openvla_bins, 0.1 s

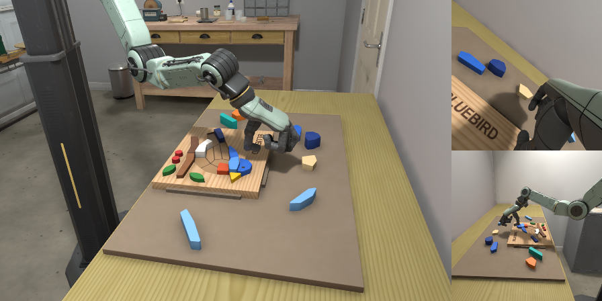R 116 7 932, 2 87 48, 99 6 -14, 29, tips 22 23 129, 22 89 130, 8 53 89, -13 48 79. Base. Camera 509, -4 -88 -47

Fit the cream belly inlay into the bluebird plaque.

144 127 129 127 127 125 65 128 128 128 128 128 128 128 128 128 128 128 128 128 128 128
